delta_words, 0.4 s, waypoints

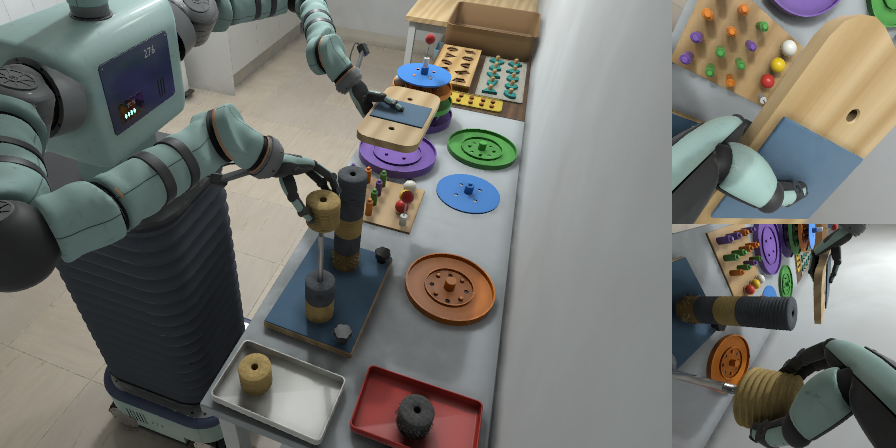R -4 489 586, 54 76 -36, 56 0 83, 48, tips 13 9 105, 18 70 105, 3 70 105. L 157 492 912, 88 0 -47, 0 -100 0, 15, tips 13 -26 104, 18 -53 105, 4 -53 105. Base. Camera 787, 3 67 74, 100 -4 0

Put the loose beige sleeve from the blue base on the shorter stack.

R left 2 down 97 away 2 tipaway 0 close 15t500519497i500489499m500493499 L up 1 tipaway 0 close 15t501486496i499511497m500507497 B500500500
